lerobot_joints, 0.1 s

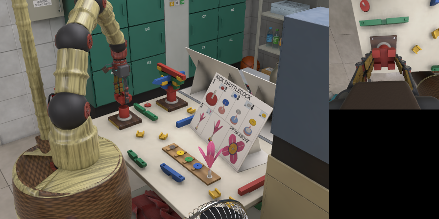R joints -55 33 26 77 0 45 48, 412 538 142, 0 -1 -100, 12 -99 1, 63. Torso joints 289. Base. Camera -177 -1082 983, 40 79 -47, 88 -47 -3
{"j1.pos": -54.6, "j2.pos": 33.0, "j3.pos": 25.6, "j4.pos": 76.6, "j5.pos": -0.1, "j6.pos": 44.9, "j7.pos": 47.8, "grip.pos": 47, "t1.pos": 289.0, "forward.pos": 0.0, "left.pos": 0.0, "turn_left.pos": 0.0}

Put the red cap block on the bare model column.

{"j1.pos": -54.6, "j2.pos": 33.1, "j3.pos": 25.8, "j4.pos": 76.6, "j5.pos": -0.1, "j6.pos": 44.5, "j7.pos": 47.7, "grip.pos": 42, "t1.pos": 289.0, "forward.pos": 0.2, "left.pos": -0.1, "turn_left.pos": 0.0}
